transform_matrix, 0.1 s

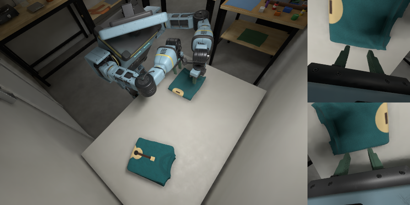R 390 78 942, 13 4 -99, 0 -100 -4, 46. L 539 76 941, 1 4 -100, -1 100 4, 46. Base. Camera 776 -515 1726, -40 32 -86, 78 61 -13
right matrix: 0.991 -0.003 0.133 0.390 -0.008 -0.999 0.036 0.078 0.133 -0.037 -0.990 0.942; gripper: 0.046
left matrix: -1.000 -0.014 0.007 0.539 -0.014 0.999 0.042 0.076 -0.007 0.041 -0.999 0.941; gripper: 0.046
base: 0.000 0.000 0.000

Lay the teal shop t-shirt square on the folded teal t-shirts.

right matrix: 0.991 -0.003 0.133 0.390 -0.008 -0.999 0.036 0.073 0.133 -0.037 -0.990 0.942
left matrix: -1.000 -0.014 0.007 0.538 -0.014 0.999 0.042 0.071 -0.007 0.042 -0.999 0.941
